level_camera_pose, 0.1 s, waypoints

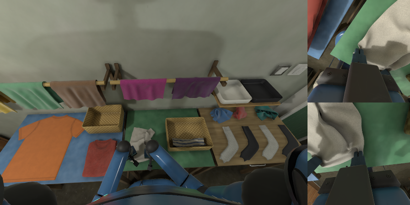R -14 880 213, -3 100 1, 100 3 5, 2. L -156 881 209, 3 100 0, 84 -3 54, 2. Base. Head -3 52. Camera 1684, 0 78 62, 100 0 0
R496720303497600501600503505002 L461720302503600500584497554002 B500500500 E500500

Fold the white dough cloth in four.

R497721303500600500600500505000 L461722302500600500584500554000
